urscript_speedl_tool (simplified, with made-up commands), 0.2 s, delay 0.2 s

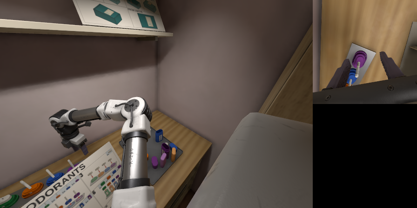R -418 514 365, -1 100 0, 95 1 -32, 63. Base. Head -42 31. Camera 651, 0 51 86, 100 0 0

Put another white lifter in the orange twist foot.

speedl(in_tool([0.157, 0.224, -0.003, -0.04, 0.00, -0.69]), a=5)
rq_move(108)
set_base([0.000, 0.000, 0.00])
set_head([0.00, 0.00])
